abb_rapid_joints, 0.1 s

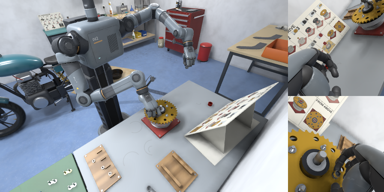R joints 17 13 -36 108 -11 -95 58, 546 -96 101, 0 0 -100, 94 -33 0, 11, tips 17 28 107, 26 67 110, 6 43 75, -13 40 67. L joints 25 100 -36 117 107 -39 -19, 518 349 180, -1 -1 -100, -76 65 0, 8, tips 17 -29 108, 25 -63 109, 6 -44 75, -13 -40 67. Torso joints 733. Base. Camera 850 -486 668, -51 56 -66, 77 63 -6
T_ROB_R: MoveAbsJ [16.9,12.9,-36.0,108.3,-11.4,-94.5,58.1], vmax, fine, tool0;
T_ROB_R: g_MoveTo 10.8;
T_ROB_R: Set_thumb [17.2,28.0,107.4];
T_ROB_R: Set_index [25.8,67.3,109.7];
T_ROB_R: Set_middle [5.6,43.3,74.6];
T_ROB_R: Set_ring [-13.1,40.2,66.6];
T_ROB_L: MoveAbsJ [24.8,100.5,-36.1,117.4,106.8,-38.8,-18.9], vmax, fine, tool0;
T_ROB_L: g_MoveTo 7.6;
T_ROB_L: Set_thumb [17.0,-29.4,107.6];
T_ROB_L: Set_index [25.4,-63.4,109.3];
T_ROB_L: Set_middle [5.6,-43.6,74.6];
T_ROB_L: Set_ring [-13.1,-40.2,66.6];
Set_torso [733.4];
Set_base [0.0,0.0,0.0];

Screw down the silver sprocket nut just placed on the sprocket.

T_ROB_R: MoveAbsJ [18.2,13.4,-34.0,106.3,-9.9,-93.3,56.9], vmax, fine, tool0;
T_ROB_R: g_MoveTo 9.4;
T_ROB_R: Set_thumb [17.1,27.9,107.5];
T_ROB_R: Set_index [25.4,64.5,109.3];
T_ROB_R: Set_middle [5.6,43.3,74.0];
T_ROB_R: Set_ring [-13.1,40.2,66.7];
T_ROB_L: MoveAbsJ [24.8,100.3,-36.2,117.2,106.8,-38.8,-19.1], vmax, fine, tool0;
T_ROB_L: g_MoveTo 7.7;
T_ROB_L: Set_thumb [17.0,-29.4,107.7];
T_ROB_L: Set_index [24.9,-63.5,109.3];
T_ROB_L: Set_middle [5.6,-43.7,74.4];
T_ROB_L: Set_ring [-13.1,-40.0,66.3];
